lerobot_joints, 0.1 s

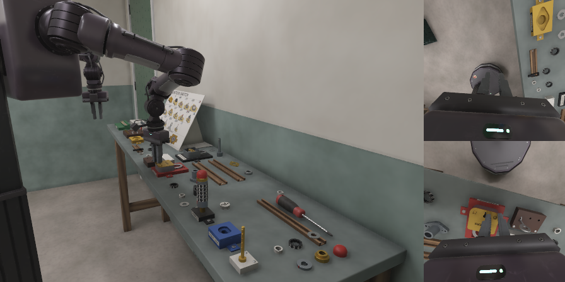R joints 69 30 -97 100 -75 -21 159, 396 -88 49, 0 0 -100, 1 100 0, 15. L joints 97 80 -106 117 -80 -4 -4, 381 362 171, 0 0 -100, 77 -64 0, 18. Torso joints 851. Base. Camera -245 -999 411, 70 67 -26, 69 -72 -1
{"right_j1.pos": 69.4, "right_j2.pos": 30.0, "right_j3.pos": -97.4, "right_j4.pos": 99.9, "right_j5.pos": -75.2, "right_j6.pos": -20.8, "right_j7.pos": 158.9, "right_grip.pos": 13, "left_j1.pos": 96.5, "left_j2.pos": 80.0, "left_j3.pos": -106.4, "left_j4.pos": 116.7, "left_j5.pos": -80.3, "left_j6.pos": -3.7, "left_j7.pos": -3.7, "left_grip.pos": 17, "t1.pos": 851.0, "forward.pos": 0.0, "left.pos": 0.0, "turn_left.pos": 0.0}

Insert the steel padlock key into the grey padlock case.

{"right_j1.pos": 71.3, "right_j2.pos": 30.2, "right_j3.pos": -97.6, "right_j4.pos": 101.5, "right_j5.pos": -76.2, "right_j6.pos": -19.5, "right_j7.pos": 160.5, "right_grip.pos": 13, "left_j1.pos": 96.5, "left_j2.pos": 80.1, "left_j3.pos": -106.4, "left_j4.pos": 116.7, "left_j5.pos": -80.2, "left_j6.pos": -3.7, "left_j7.pos": -3.7, "left_grip.pos": 17, "t1.pos": 851.2, "forward.pos": 0.0, "left.pos": 0.0, "turn_left.pos": 0.0}
